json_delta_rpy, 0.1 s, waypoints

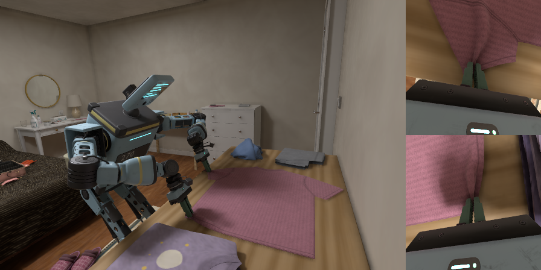R 586 -203 797, 43 2 -90, 3 -100 0, 6. L 461 250 797, 43 1 -90, 3 -100 0, 6. Base. Camera 1028 -914 1333, -44 87 -24, 89 45 -4

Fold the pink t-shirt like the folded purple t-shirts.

{"right": {"position": {"x": -0.3, "y": 1.0, "z": -2.9}, "rotation": {"roll": -0.1, "pitch": 0.9, "yaw": 0.2}, "grip": 0.07}, "left": {"position": {"x": -0.6, "y": -0.1, "z": -2.2}, "rotation": {"roll": 0.3, "pitch": 0.6, "yaw": 0.3}, "grip": 0.07}, "base": {"forward": 0.2, "left": -0.1, "turn_left": 0.0}}
